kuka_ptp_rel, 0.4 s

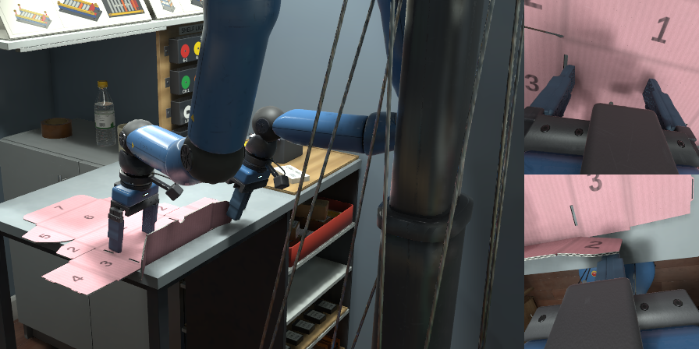R joints -7 -21 110 6 -70 8, 364 -161 35, 31 13 -94, -1 -99 -14, 0. L joints -26 12 74 -4 -79 29, 492 32 17, 14 1 -99, 4 -100 0, 94. Torso joints 838. Base. Camera -445 995 627, 51 -79 -33, -84 -54 2

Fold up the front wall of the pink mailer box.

R: PTP_REL {A1 -0.47, A2 12.05, A3 -8.98, A4 0.54, A5 -8.35, A6 0.67}
L: PTP_REL {A1 0.01, A2 -0.09, A3 0.14, A4 0.01, A5 -0.03, A6 -0.02}
L: GRIP(94.0)
